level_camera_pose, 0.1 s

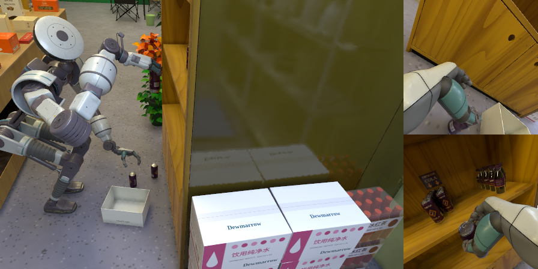R -216 556 1405, 38 64 67, 88 -3 -48, 49, tips 21 23 153, 30 93 155, 6 92 154. L -446 1455 1669, 45 37 -81, -86 -7 -51, 82, tips 21 -7 153, 30 -109 155, 5 -110 155. Base. Camera 1657, 4 56 83, 100 -7 0
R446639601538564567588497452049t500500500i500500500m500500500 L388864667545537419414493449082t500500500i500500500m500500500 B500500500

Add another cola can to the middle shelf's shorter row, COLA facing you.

R449626602546561565582498443034t503529493i499479496m501490497 L383874674544539419413495450082
